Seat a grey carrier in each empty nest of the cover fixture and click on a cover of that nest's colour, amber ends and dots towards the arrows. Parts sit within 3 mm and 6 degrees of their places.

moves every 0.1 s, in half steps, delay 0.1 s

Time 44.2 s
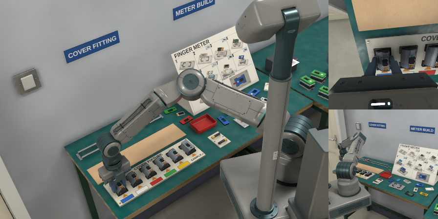C539 R435788494500600500581500559034e508697529

hold
R500502500500500500513
hold
hold
hold
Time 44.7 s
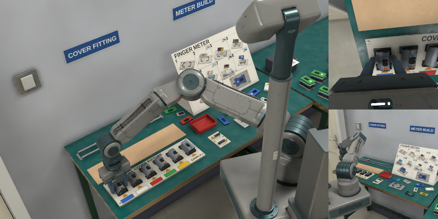C539 R435789494500600500581500559047e508697529

R500492500
R502480500e504496506
R508460506
R519440517500502500500
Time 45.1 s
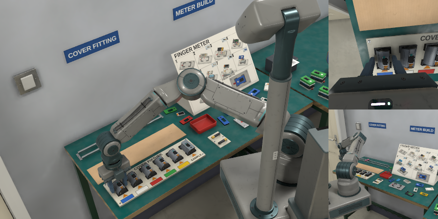C539 R435786494500600500581500559047e508696529

R540434536500508500500
R569448559500518500500
R590470576500530500527
R600486585500542500500
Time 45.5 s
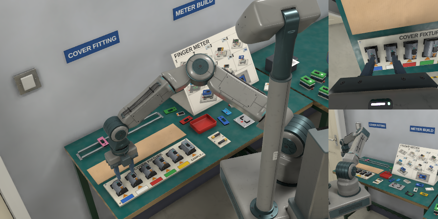C539 R445776503500600501585500552047e516686536

R602498587498550500500e587444556
R604500589498554500500e589448550
R604500587500554498500e588450540
R604498587500552498500
